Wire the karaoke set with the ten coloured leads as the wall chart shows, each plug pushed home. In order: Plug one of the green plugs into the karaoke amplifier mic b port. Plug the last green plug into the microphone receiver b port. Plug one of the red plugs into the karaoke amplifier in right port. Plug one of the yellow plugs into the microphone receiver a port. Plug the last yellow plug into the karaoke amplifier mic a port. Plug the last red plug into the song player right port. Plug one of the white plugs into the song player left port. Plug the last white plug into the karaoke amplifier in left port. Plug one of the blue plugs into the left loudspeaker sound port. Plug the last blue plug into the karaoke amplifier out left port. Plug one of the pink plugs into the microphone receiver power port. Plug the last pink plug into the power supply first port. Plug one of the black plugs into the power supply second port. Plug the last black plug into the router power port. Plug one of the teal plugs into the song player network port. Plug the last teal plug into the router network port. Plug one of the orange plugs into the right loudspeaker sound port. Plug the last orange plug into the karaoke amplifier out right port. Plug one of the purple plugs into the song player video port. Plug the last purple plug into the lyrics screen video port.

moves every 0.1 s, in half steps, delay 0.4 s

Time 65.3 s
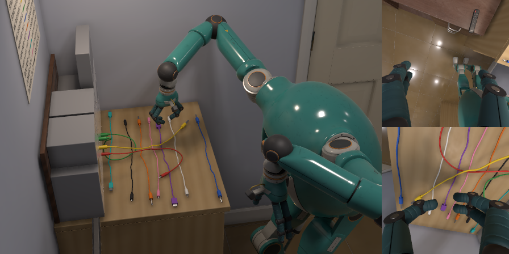C535 R477800684495599513410501456026t500478629i512521631m488521630e522724732 L554761512500600500458500591126t500575645i512426647m488426647e619725483

R538530552501526503500
R527522535502516501500
R513510518502508501500
hold
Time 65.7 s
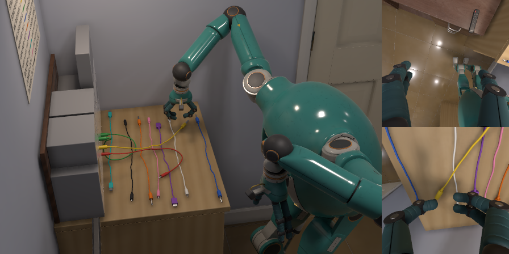C535 R489810703495599514400496493026t500478629i512521631m488521630e540717737 L554761512500600500458500591126t500575645i512426647m488426647e619725483

R500500500
hold
hold
R496504498500506500500
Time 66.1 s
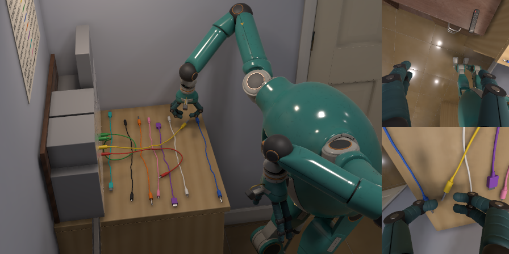C535 R494814710495599516400495504026t500478629i512521631m488521630e546714737 L554761512500600500458500591126t500575645i512426647m488426647e619725483

R496510495500514500500
R496512495500520500500
R494514494500524500500
R493516492500530500500
R491516491500534500500
R491518491500534500500
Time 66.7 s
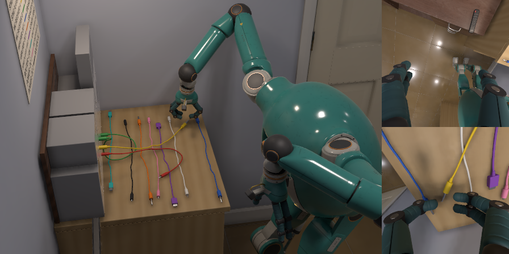C535 R493815709496599516400495508026t500478629i512521631m488521630e544715737 L554761512500600500458500591126t500575645i512426647m488426647e619725483

R491520491497532501500
R495526493497524501500
R497532496500514500500t500506500i500496500m500496500
R498528499i500495500m500495500
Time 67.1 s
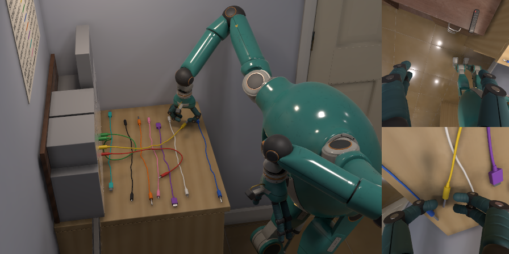C535 R492818708500599517405495530026t500478629i512521631m488521630e539717736 L554761512500600500458500591126t500575645i512426647m488426647e619725483

R500522500i500495500m500495500
Rt500503500i500495500m500495500
Rm500495500
Ri500496501m500495500
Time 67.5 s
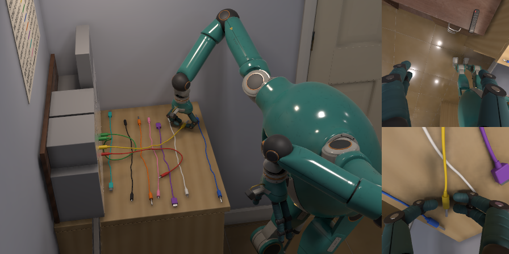C535 R491824706503599516412495547024t500479630i512521631m488520630e533720736 L554761512500600500458500591126t500575645i512426647m488426647e619725483

Rt500502501i500496501m500500501
Rt500497501m500501500
Ri500499501
Rt500507497i500495498m500491496
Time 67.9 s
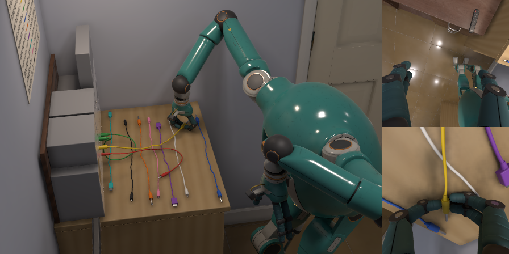C535 R491825706502599516412495547012t500485628i512515629m488514631e532720736 L554761512500600500458500591126t500575645i512426647m488426647e619725483

Rt500516490i500489494m500484491
Rt500522485i500484490m500480487
Ri500483491m500481488
Rt500520486
